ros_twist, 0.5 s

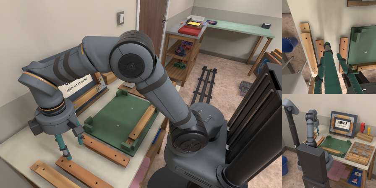R 469 314 72, 0 -1 -100, 62 -78 0, 61. Base. Camera 124 487 582, 32 -72 -62, -89 -46 7

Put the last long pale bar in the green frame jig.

twist: {linear: {x: 0.093, y: 0.174, z: -0.027}, angular: {x: -0.01, y: 0.00, z: 0.62}}
gripper: {position: 0.061}
cmd_vel: {linear: {x: 0.000, y: 0.000}, angular: {z: 0.000}}
